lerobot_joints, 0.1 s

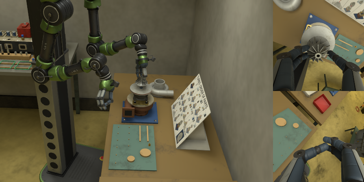R joints 1 -24 142 1 -92 104, 356 -310 279, 19 -62 -76, -46 -74 49, 0, tips 0 15 130, 12 20 144, -12 20 143. L joints -14 -4 125 25 -88 145, 438 86 257, 0 0 -100, 58 -82 0, 48, tips 0 33 146, 12 -31 146, -12 -32 146. Torso joints 784. Base. Camera 813 -1506 1184, -21 82 -53, 96 27 4
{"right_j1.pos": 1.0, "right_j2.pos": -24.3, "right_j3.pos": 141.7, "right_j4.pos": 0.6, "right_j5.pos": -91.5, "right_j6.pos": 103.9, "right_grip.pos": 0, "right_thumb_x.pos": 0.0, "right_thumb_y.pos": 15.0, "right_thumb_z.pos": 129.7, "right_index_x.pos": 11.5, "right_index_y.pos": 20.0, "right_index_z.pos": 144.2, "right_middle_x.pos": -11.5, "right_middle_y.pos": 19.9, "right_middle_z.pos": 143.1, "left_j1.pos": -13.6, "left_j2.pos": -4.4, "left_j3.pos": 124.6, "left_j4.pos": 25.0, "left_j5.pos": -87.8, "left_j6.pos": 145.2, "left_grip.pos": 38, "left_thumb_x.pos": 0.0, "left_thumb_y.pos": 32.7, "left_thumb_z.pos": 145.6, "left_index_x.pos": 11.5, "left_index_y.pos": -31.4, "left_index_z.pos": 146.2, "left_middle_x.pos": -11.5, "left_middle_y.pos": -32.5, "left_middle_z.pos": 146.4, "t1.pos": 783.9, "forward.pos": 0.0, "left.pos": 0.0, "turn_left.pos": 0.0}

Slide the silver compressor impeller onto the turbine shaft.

{"right_j1.pos": 1.0, "right_j2.pos": -24.3, "right_j3.pos": 141.7, "right_j4.pos": 0.6, "right_j5.pos": -91.5, "right_j6.pos": 103.9, "right_grip.pos": 0, "right_thumb_x.pos": 0.0, "right_thumb_y.pos": 14.8, "right_thumb_z.pos": 130.2, "right_index_x.pos": 11.5, "right_index_y.pos": 19.3, "right_index_z.pos": 143.8, "right_middle_x.pos": -11.5, "right_middle_y.pos": 18.5, "right_middle_z.pos": 142.6, "left_j1.pos": -13.5, "left_j2.pos": -4.9, "left_j3.pos": 123.9, "left_j4.pos": 25.1, "left_j5.pos": -86.6, "left_j6.pos": 144.7, "left_grip.pos": 26, "left_thumb_x.pos": 0.0, "left_thumb_y.pos": 22.2, "left_thumb_z.pos": 143.9, "left_index_x.pos": 11.5, "left_index_y.pos": -23.5, "left_index_z.pos": 145.0, "left_middle_x.pos": -11.5, "left_middle_y.pos": -22.9, "left_middle_z.pos": 144.6, "t1.pos": 783.9, "forward.pos": 0.0, "left.pos": 0.0, "turn_left.pos": 0.0}
